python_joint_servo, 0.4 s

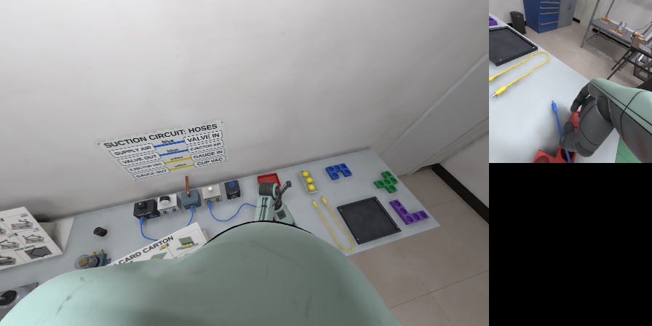R joints -7 -3 100 -26 -107 140, 451 -60 99, 34 -1 -94, -65 -73 -23, 13, tips 22 34 128, 23 79 130, 8 53 90, -13 49 79. Torso joints 843. Base. Head 20 55. Camera 97 25 993, 54 20 -82, 35 -94 0
arm.servo_j([-0.125, -0.046, 1.751, -0.462, -1.864, 2.436])
arm.gripper.move(0.013)
arm.move_thumb(0.022, 0.034, 0.128)
arm.move_index(0.023, 0.079, 0.130)
arm.move_middle(0.008, 0.053, 0.090)
arm.move_ring(-0.013, 0.049, 0.079)
torso.move(0.843)
base.move(0.000, 0.000, 0.000)
head.move(0.353, 0.953)

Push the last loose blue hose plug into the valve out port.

arm.servo_j([0.080, 0.127, 1.446, -0.325, -1.918, 2.666])
arm.move_thumb(0.022, 0.033, 0.128)
arm.move_middle(0.008, 0.052, 0.089)
